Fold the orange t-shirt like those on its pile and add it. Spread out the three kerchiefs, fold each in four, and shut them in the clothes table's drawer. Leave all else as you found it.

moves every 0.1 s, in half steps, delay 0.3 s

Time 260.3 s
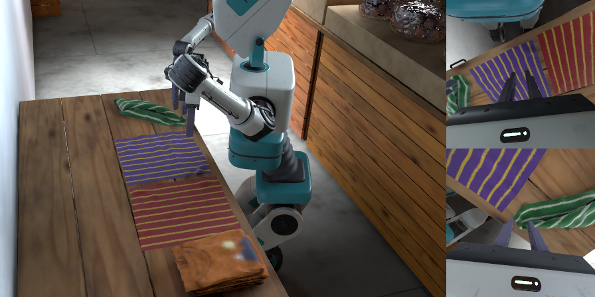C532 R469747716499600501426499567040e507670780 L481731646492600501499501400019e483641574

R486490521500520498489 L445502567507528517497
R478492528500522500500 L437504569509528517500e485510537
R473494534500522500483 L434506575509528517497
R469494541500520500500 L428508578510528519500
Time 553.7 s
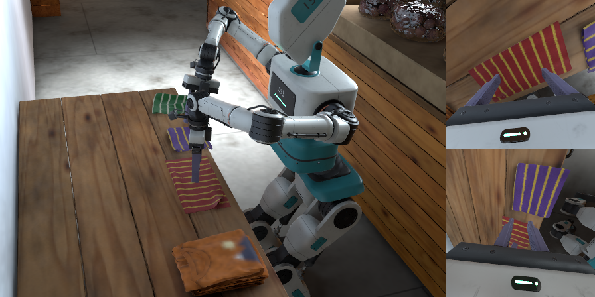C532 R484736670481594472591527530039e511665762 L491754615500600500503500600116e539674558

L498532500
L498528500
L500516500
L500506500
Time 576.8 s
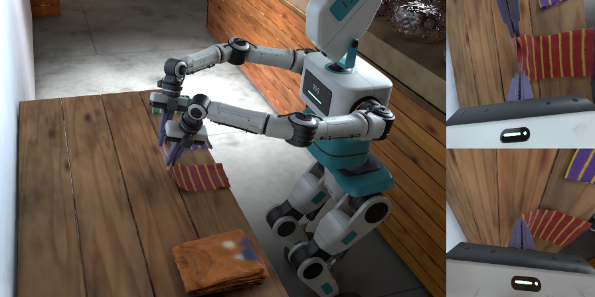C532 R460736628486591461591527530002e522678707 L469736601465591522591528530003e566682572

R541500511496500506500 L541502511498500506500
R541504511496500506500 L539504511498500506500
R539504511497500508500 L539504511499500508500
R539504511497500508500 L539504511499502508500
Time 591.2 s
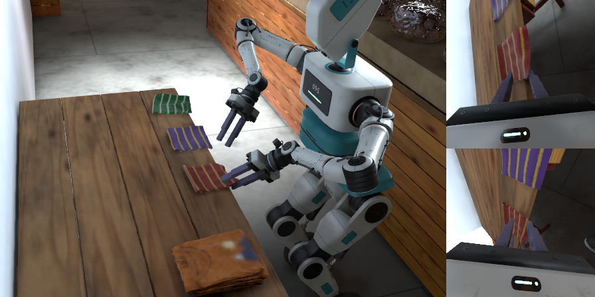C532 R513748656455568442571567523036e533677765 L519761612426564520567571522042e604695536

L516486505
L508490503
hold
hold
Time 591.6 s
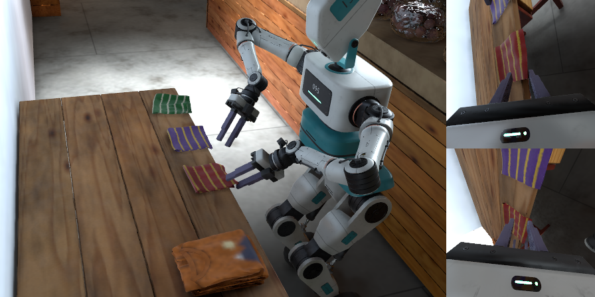C532 R514748656455568442571567523036e533677765 L522761613426564520567571522046e605695536

hold
R474492520506500494500
R447482538509502485500e531474534
R442480549509504481500e533486538
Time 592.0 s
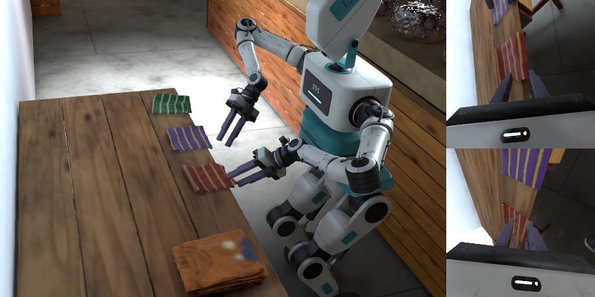C532 R513748656455568442571567523036e533677765 L523759614426564520567571522046e606695536

R450486552509504483500e531488536
R457492560507502489500e531504534
R461496565506502494500e534524543
R465502571506504496500e533530541
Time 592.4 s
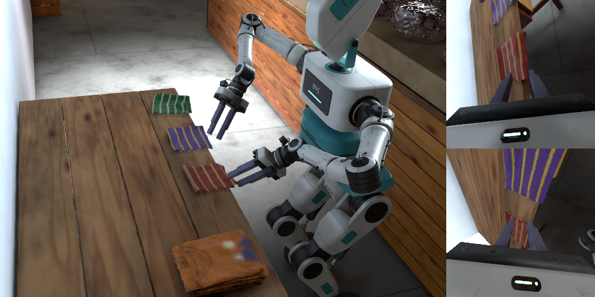C532 R502745665462576448578557526036e540673772 L523759614426564521567571522046e606695536

R470506575508504497500
R474504576508502497500
R476504578506502498500
R480506576504504502500
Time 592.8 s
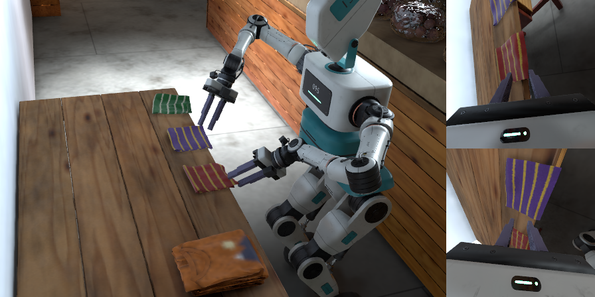C532 R494744681464580452581552527036e547679782 L523759614426564521567571522046e606694536

R484508572504504504500
R489510569503502508500
R496518571501502512500
R502524572499502514500
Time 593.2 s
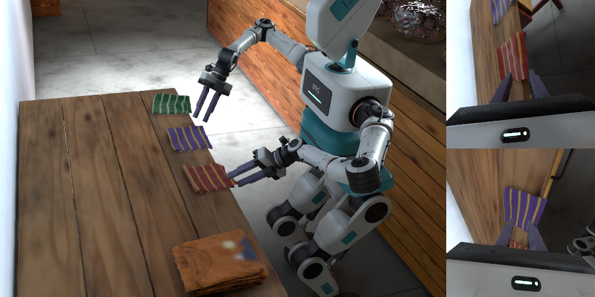C532 R490746697463581455581552527036e557685789 L523759614426564521567571522046e606695536

R506530574499504514500
R512534573501504514500
R515534567501502512500
R511522539
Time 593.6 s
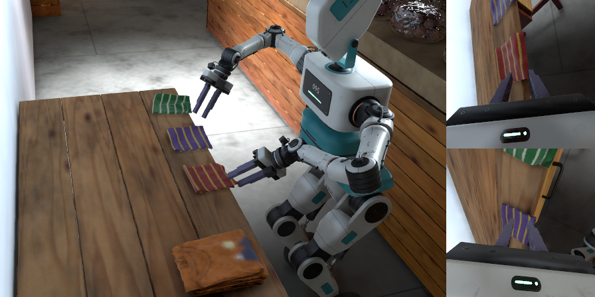C532 R490750713454577455576560525036e573696797 L523759614426564521567571522046e606695536

R503508514500500502500
hold
R500500500
R502502502500502500497
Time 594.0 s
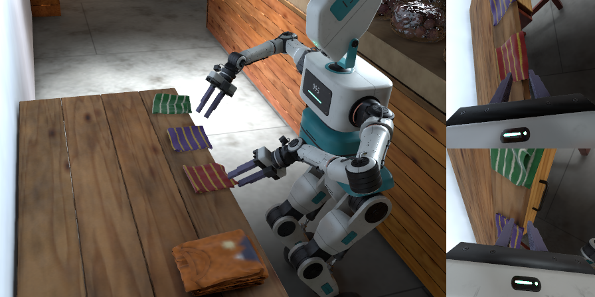C532 R492755722449574456572564524036e584701799 L523759614426564520567571522046e606694536

R505518512498502506500
R510534521497500512500
R512540527495500516500e552508504
R512540529495502516500e550504502
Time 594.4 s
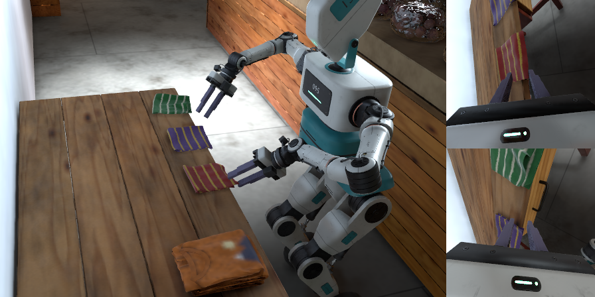C532 R492757723448573456572566524033e586702800 L523759614426564520567571522046e606694536

R512540529495502514500e542494503
R512538529495502514500e532488501
R512540529495502514500
R512536527497500514500
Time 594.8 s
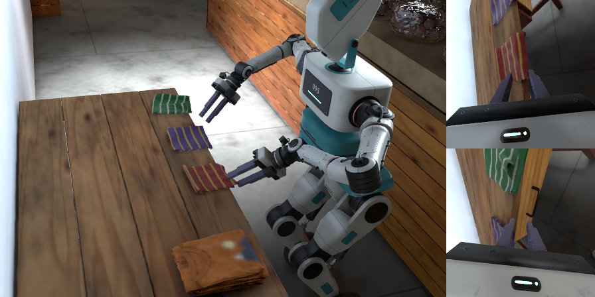C532 R495766729439565454563575521033e596703800 L523759614426564521567571522046e606694536

R507522517499500510500
R502508506
hold
hold
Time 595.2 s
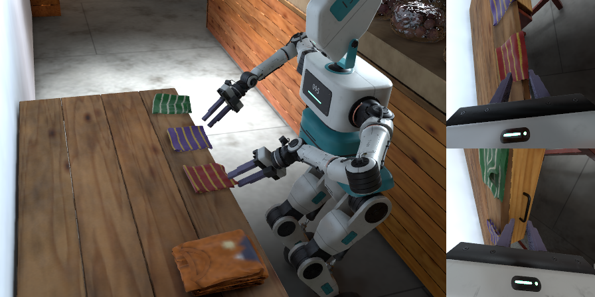C532 R497773735433557453556581518033e601701800 L523759614426564520567571522046e606695536

R496510500498496500497e494500500
R491518507496496502500e490508497
R487522511496496502500e496526496 L500500500
R489520509494494502500e502538494
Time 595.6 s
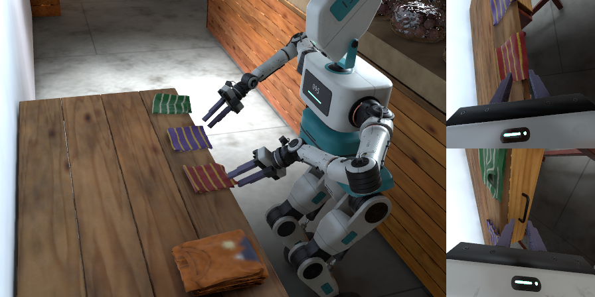C532 R497774735433557452555581518033e600701800 L523759614426564520567571522046e606695536

R490516505494494504500e502534494
R492512501496494504500e496520496
R496510498496494502500e486498501
R494510500496496502496e474484504
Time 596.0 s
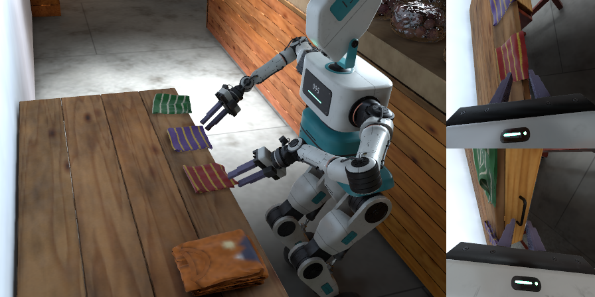C532 R494778737434553447553583517030e600708800 L523759614426564520567571522046e606694536

R494508504e478482504
Re492494501
hold
hold
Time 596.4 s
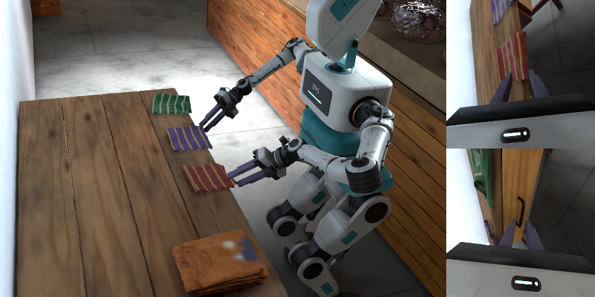C532 R493780737435551444551584516026e596706800 L523759614426564520567571522046e606695536

hold
R500500500
R500502504502500500500
R501508510504502498500
R499512516508502497500
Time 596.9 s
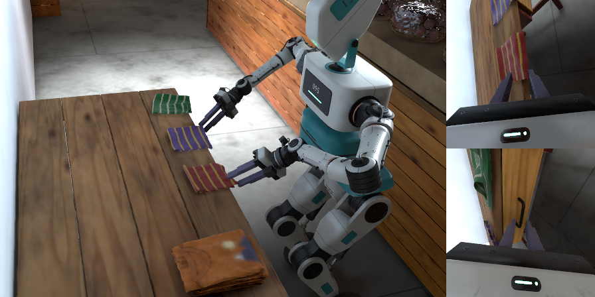C532 R493780737434551444551584516026e596706800 L523759614426564520567571522046e606694536

R500516524510504497500e498490502
R500518530512506497500e502492502
R499518536514506499500e500488502
R497518538516506499500e494482502
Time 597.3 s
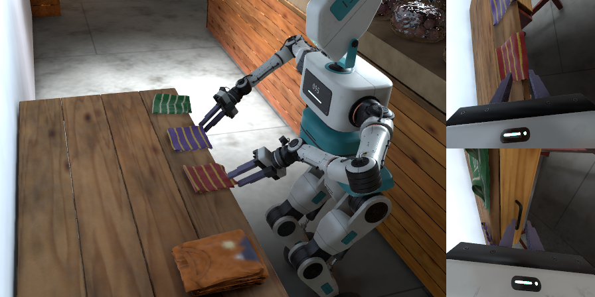C532 R493783740434555448553583520026e595704800 L523759614426564520567571522046e606694536

R493516543516508501500e492480503
R491512543516508503500e486482501
R491508539516506505500e486480501
R489500533513504507500e488480499
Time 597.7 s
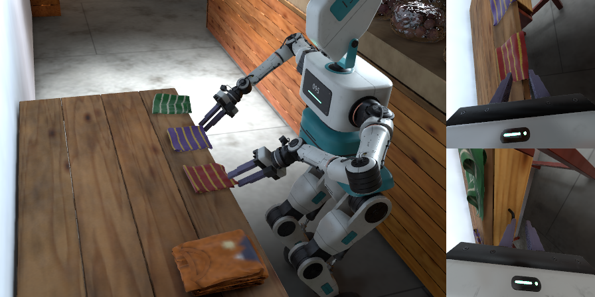C532 R492786748433560456554580526026e594702800 L523759614426564520567571522046e606694536

R488496525511502509500e482480499
R487492515509500511500e480482500
R490488505505496510500e482482501
R494488494501492510500e484484499
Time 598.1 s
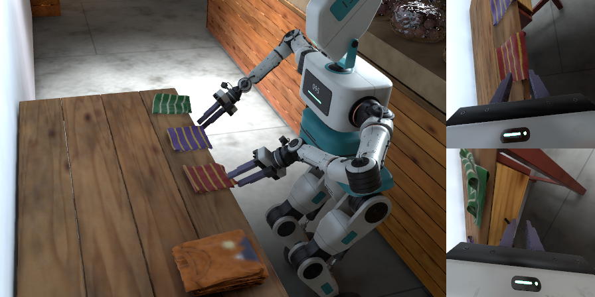C532 R490786756428560466551580533026e591697801 L523759614426564520567571522046e606695536

R499488482497490510500e484486501
R502484472491490507500e486490501
R504484470482492501500e490492499
R508484469478494500500e492494499
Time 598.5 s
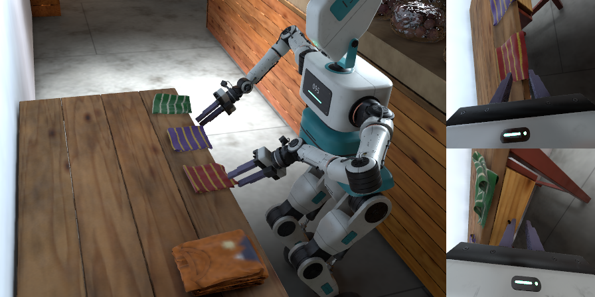C532 R488784755425555463543583536026e588694800 L523759614426564520567571522046e606694536

R512488469480494496500
R516490469481494493500
R518494471481494493500
R518496474483494493500
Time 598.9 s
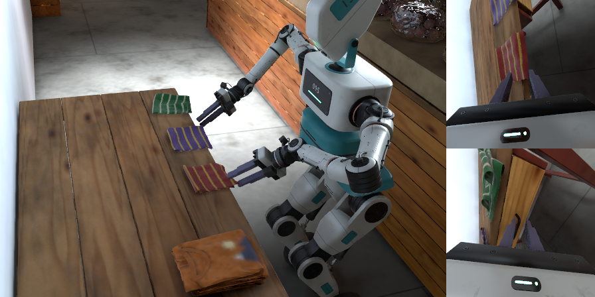C532 R490781749427549453541587527026e586693800 L523759614426564520567571522046e606694536

R516498479487494491500
R513498483489494493500e498502500
R511500487492494495500
R508502493
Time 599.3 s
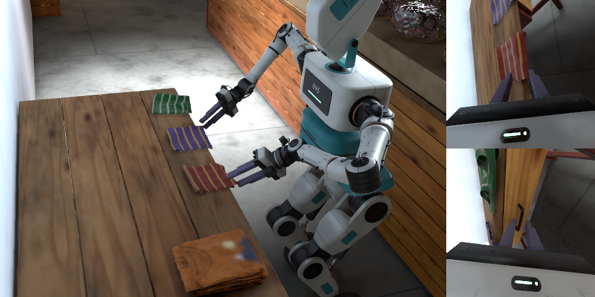C532 R494780742433547443546587518026e584690800 L523759614426564520567571522046e606694536

R504500496
hold
hold
R485512487
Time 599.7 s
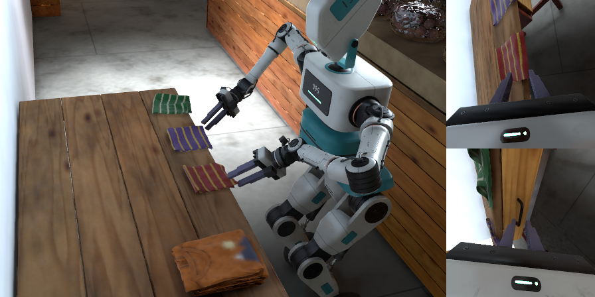C532 R495779740435546439547587516026e584691800 L523759614426564520567571522046e606694536

R472522476
R468522472
R472520476500500500497
R476518478
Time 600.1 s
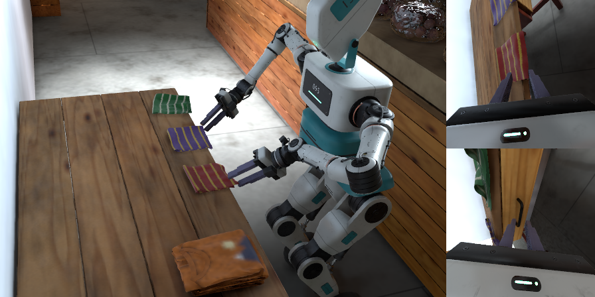C532 R492782738435546439547587516026e580693799 L523759614426564520567571522046e606694536

R478516482
R483512483
R487510487
R491506493
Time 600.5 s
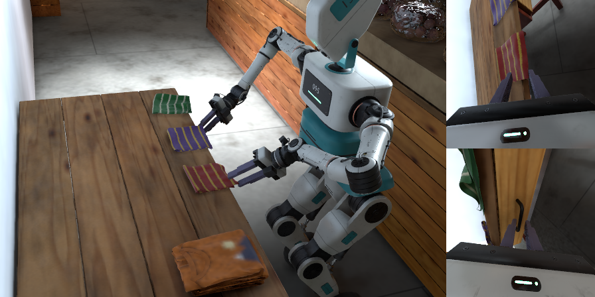C532 R487785733436546439547587515023e573696797 L523759614426564520567571522046e606694536

hold
hold
hold
hold
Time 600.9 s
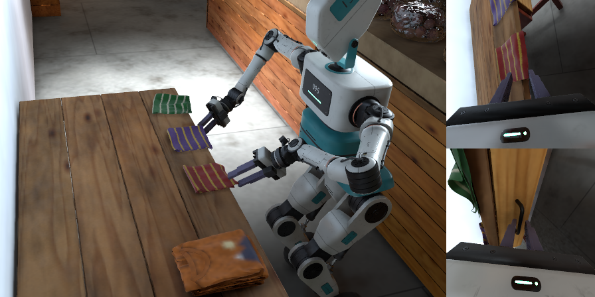C532 R485787731435546439547587516023e569697796 L523759614426564520567571522046e606694536

R500500500500500498489
R500500500500500498477
R500498500
hold
hold
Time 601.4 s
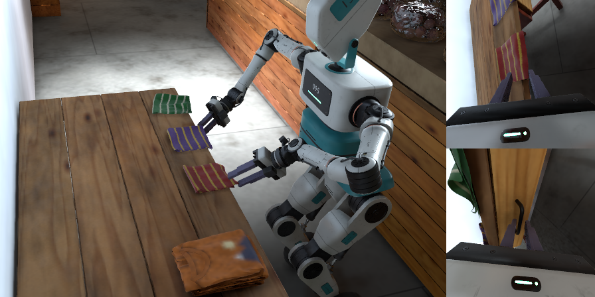C532 R485787731436547439548586516023e569697796 L523759614426564520567571522046e606694536

hold
R502504500500500500500
hold
hold
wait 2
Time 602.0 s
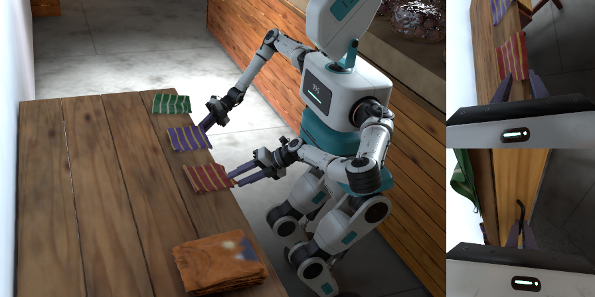C532 R485787731436546439547587516009e569697796 L523759614426564520567571522046e606694536

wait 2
R506504502
R512504503
R519504507
R525504508
R527504508
R529504510
R531504510
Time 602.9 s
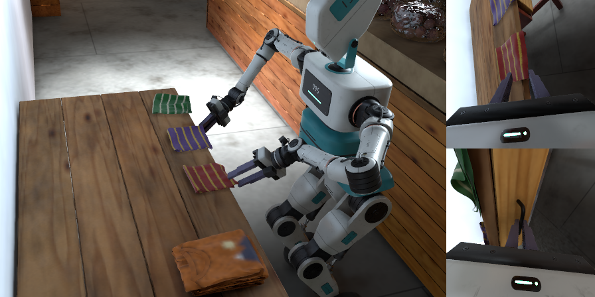C532 R486787731435546439547587516009e570697796 L523759614426564520567571522046e606694536

R533504509
R533502511
R535502511
R535502511
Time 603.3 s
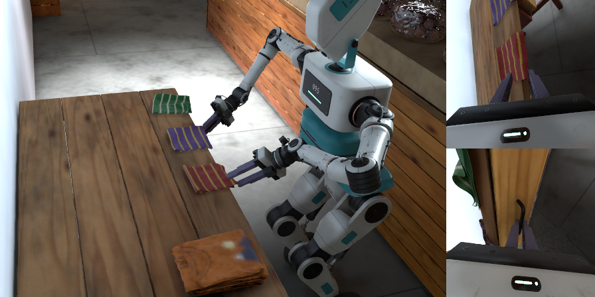C532 R491787733435546439547587516009e574695798 L523759614426564520567571522046e606694536

R537502511
R537502511
R537502513
R537502513
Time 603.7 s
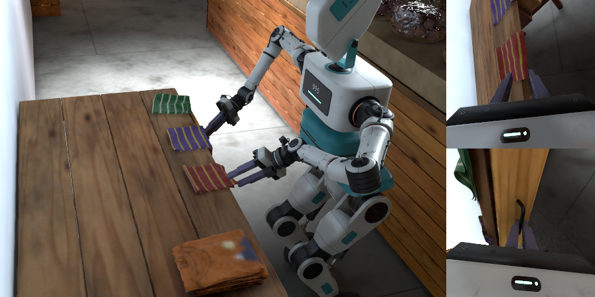C532 R498787735435546439547587516009e578693799 L523759614426564520567571522046e606694536

R537502513
R535502511
R535502511
R537502513
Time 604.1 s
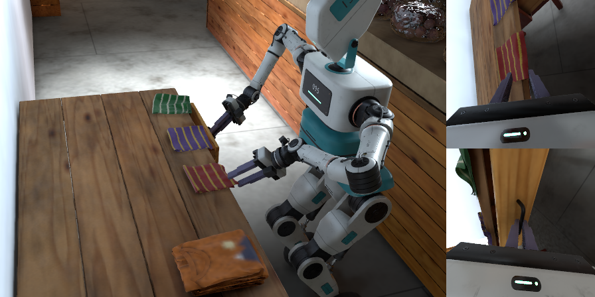C532 R504787737435546439547587516009e581692799 L523759614426564520567571522046e606694536

R537502513
R535502511
R531502512
R531502512
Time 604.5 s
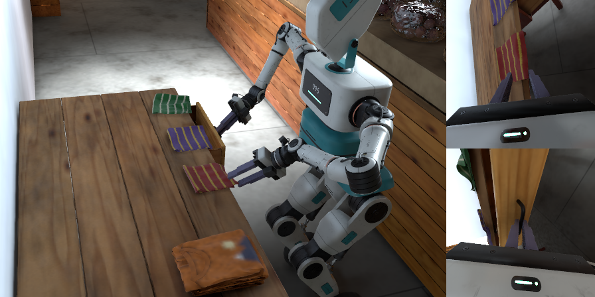C532 R510787739435546439547587516009e585690800 L523759614426564520567571522046e606694536

R531502512
R529502512
R527502510
R525502510
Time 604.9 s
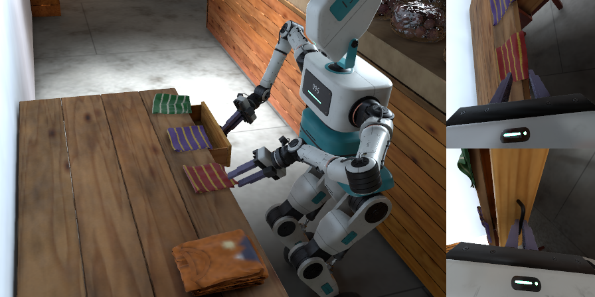C532 R517787741435546439547587516009e588688800 L523759614426564520567571522046e606694536

R523502508
R517502507
R510502505
hold
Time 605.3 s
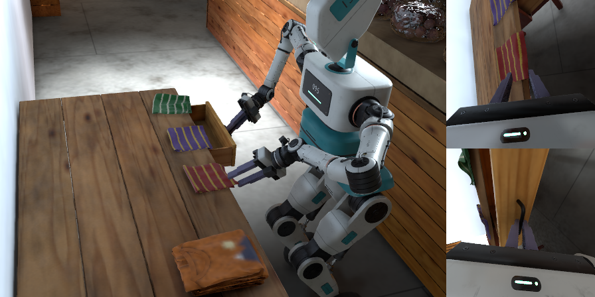C532 R521787743435546439547587516009e590686800 L523759614426564520567571522046e606694536

hold
R508502505
R513502507
R517502507
R517502507
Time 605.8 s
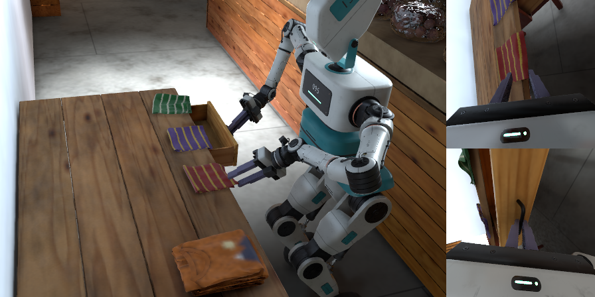C532 R522787743436546439547587516009e590686800 L523759614426564520567571522046e606694536

R517502507
R517502507e496494498
R517502509e494492498
R517502507e500490500
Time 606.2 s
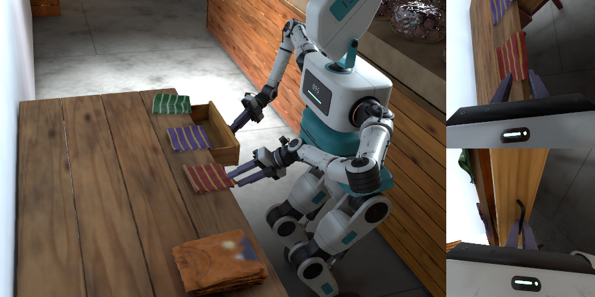C532 R525787744435546439547587516009e591685800 L523759614426564520567571522046e606694536

R517502507e500490500
R517502507
R517502507
R517502509
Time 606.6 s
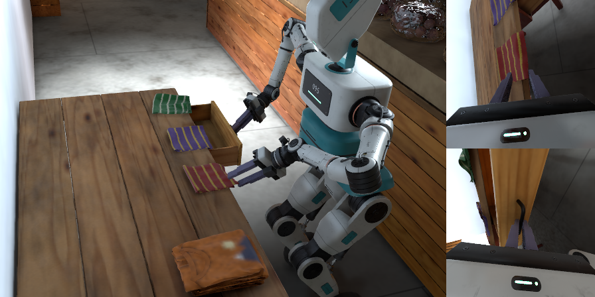C532 R527787744436546439547587516009e590684800 L523759614426564520567571522046e606694536

R519502509
R517502509e494494498
R517502507
R517500507
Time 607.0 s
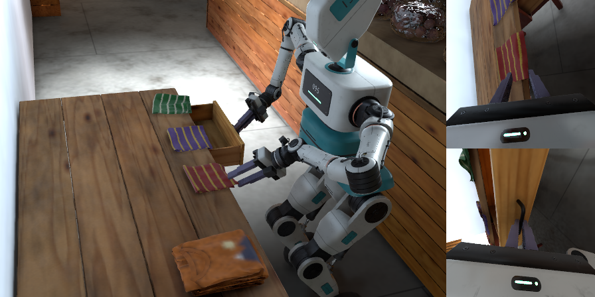C532 R529787745435546439547587516009e590684800 L523759614426564520567571522046e606694536

R517500509
R517500509
R517500507
R517500507
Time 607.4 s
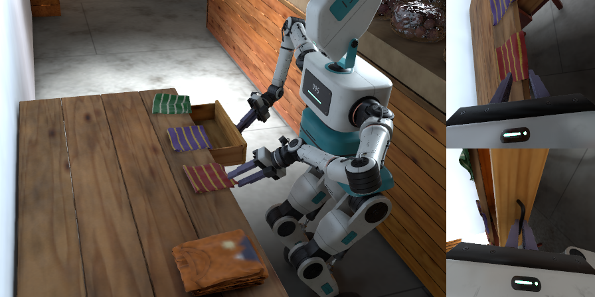C532 R532787746436546439547587516009e589683800 L523759614426564520567571522046e606694536

R517500507
R517500507
R515500507e494494498
R515500507
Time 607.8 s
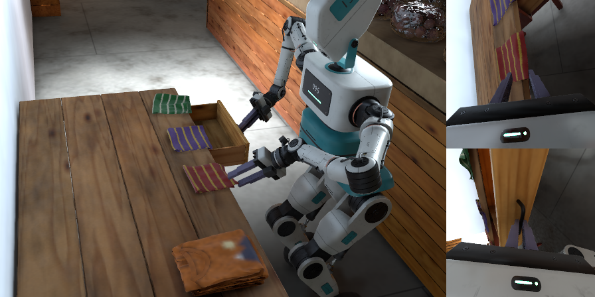C532 R534787747436546439547587516009e590682800 L523759614426564520567571522046e606694536

R517500507
R517500509
R517500509
R517500509e494496498
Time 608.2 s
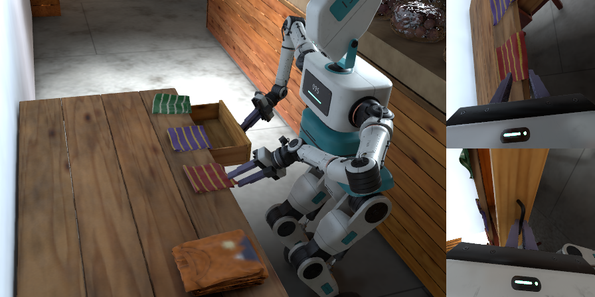C532 R536787747436546439547587516009e589682800 L523759614426564520567571522046e606694536

R517500509e492496499
R515500507e494496498
R515500507e494496498
R517500509
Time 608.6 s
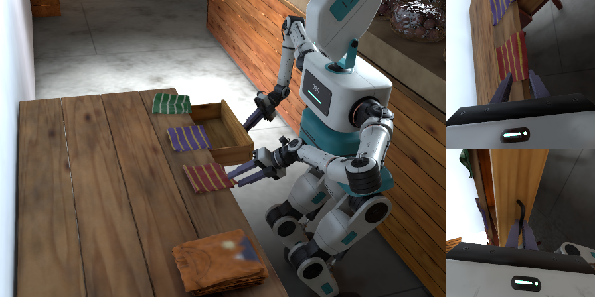C532 R539787748436546439547587516009e588681799 L523759614426564520567571522046e606694536

R517500509
R515500507
R515500507
R517500509
